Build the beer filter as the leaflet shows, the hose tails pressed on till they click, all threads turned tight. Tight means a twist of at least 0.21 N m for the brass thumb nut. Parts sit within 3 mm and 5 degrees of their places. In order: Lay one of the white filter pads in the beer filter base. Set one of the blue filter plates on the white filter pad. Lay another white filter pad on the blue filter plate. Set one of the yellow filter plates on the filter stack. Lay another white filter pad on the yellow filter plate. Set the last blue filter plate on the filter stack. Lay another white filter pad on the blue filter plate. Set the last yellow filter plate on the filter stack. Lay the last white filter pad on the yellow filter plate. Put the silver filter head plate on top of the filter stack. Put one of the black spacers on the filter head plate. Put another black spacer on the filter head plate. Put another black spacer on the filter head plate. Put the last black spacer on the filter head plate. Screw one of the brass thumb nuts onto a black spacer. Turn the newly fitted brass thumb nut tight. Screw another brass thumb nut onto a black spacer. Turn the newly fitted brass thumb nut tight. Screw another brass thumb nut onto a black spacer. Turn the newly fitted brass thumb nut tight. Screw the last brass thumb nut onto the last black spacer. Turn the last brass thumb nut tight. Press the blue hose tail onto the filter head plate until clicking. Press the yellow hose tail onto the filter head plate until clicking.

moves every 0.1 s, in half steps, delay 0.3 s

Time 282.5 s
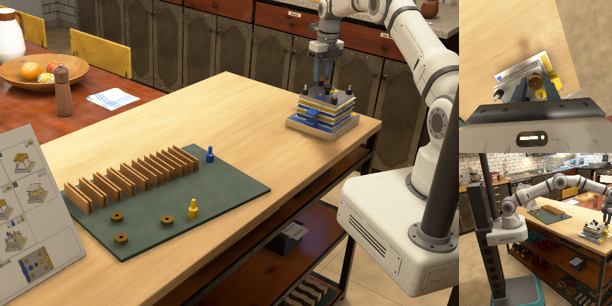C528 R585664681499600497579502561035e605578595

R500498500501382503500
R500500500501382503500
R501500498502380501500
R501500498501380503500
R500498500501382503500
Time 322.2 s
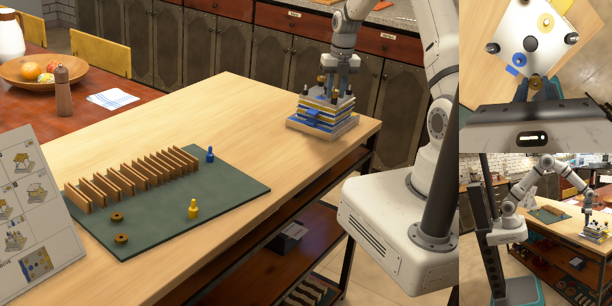C528 R590664645500600499600500502029e608545575

R499498497497612498500
R499498497497612498500
R499498497498614499500
R499498497498614499500
R499498497498614499500
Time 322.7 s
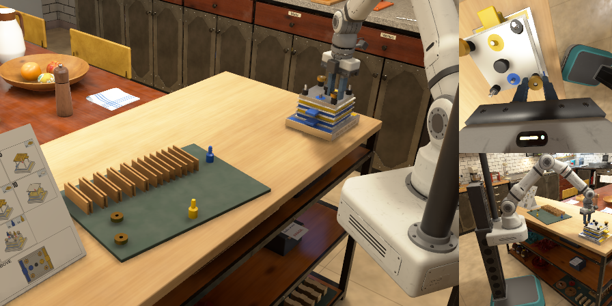C528 R590664645499600499557499418029e608545575

R499498497498612499500
R499498497498612499500
R498498499497612498500
R498498499497606501510
R498498499497570501506
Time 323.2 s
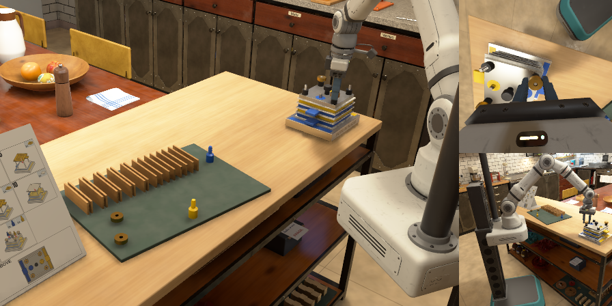C528 R590664645499600499464499407029e608545575

R500498500500530500500
hold
R501500498500500500500
hold
hold
